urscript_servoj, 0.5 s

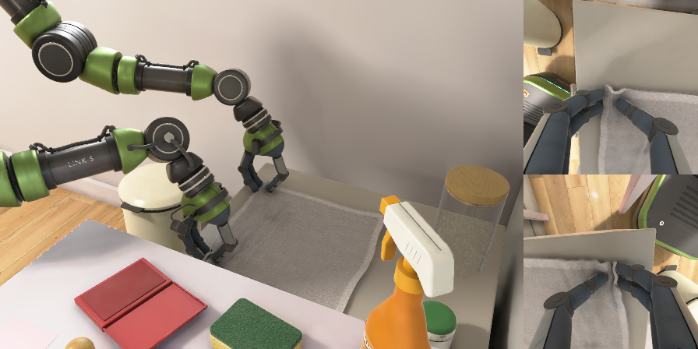R joints 10 -25 118 -33 -69 -123, 329 -320 16, 1 -1 -100, -48 88 -1, 13, tips 0 -14 143, 12 16 146, -12 16 146. L joints -39 29 57 19 -49 150, 541 -192 16, 1 -1 -100, 48 -88 1, 15, tips 0 14 144, 12 -18 146, -12 -18 146. Torso joints 472. Camera 21 -938 639, 47 69 -55, 82 -57 0
servoj([0.1667, -0.4428, 2.0640, -0.5749, -1.1964, -2.1443]) # right
rq_move(228) # right
set_thumb([0.000, -0.014, 0.143]) # right
set_index([0.012, 0.016, 0.146]) # right
set_middle([-0.012, 0.016, 0.146]) # right
servoj([-0.6867, 0.4985, 0.9944, 0.3311, -0.8501, 2.6197]) # left
rq_move(225) # left
set_thumb([0.000, 0.014, 0.144]) # left
set_index([0.012, -0.018, 0.146]) # left
set_middle([-0.012, -0.018, 0.146]) # left
set_torso([0.472])

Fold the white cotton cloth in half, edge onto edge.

servoj([0.1699, -0.4419, 2.0568, -0.5720, -1.1948, -2.1466]) # right
rq_move(244) # right
set_thumb([0.000, -0.008, 0.141]) # right
set_index([0.012, 0.010, 0.144]) # right
set_middle([-0.012, 0.010, 0.144]) # right
servoj([-0.6875, 0.5007, 0.9818, 0.3299, -0.8476, 2.6188]) # left
rq_move(238) # left
set_thumb([0.000, 0.011, 0.143]) # left
set_index([0.012, -0.012, 0.144]) # left
set_middle([-0.012, -0.012, 0.144]) # left
set_torso([0.471])
